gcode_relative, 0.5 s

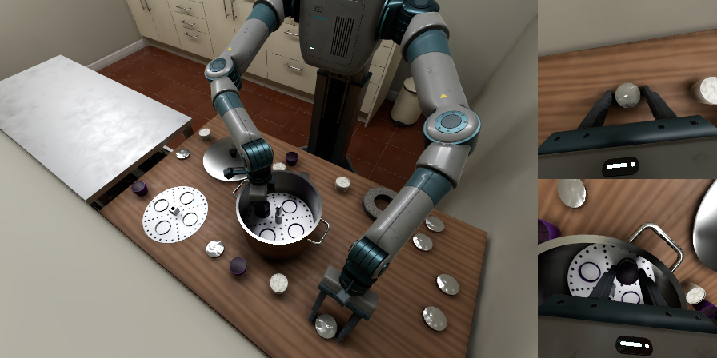R 688 72 860, 0 0 -100, -87 -49 0, 51. L 879 413 818, 50 0 -87, 0 -100 0, 74. Base. Camera 1018 352 1586, -48 -36 -80, -56 83 -4

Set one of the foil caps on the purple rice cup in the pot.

T1 G91 G1 X0.5 Y0.2 Z13.5 A0.0 B0.0 C0.0 S63.5
T2 G91 G1 X0.3 Y-0.7 Z13.9 A0.0 B0.0 C0.0 S54.6
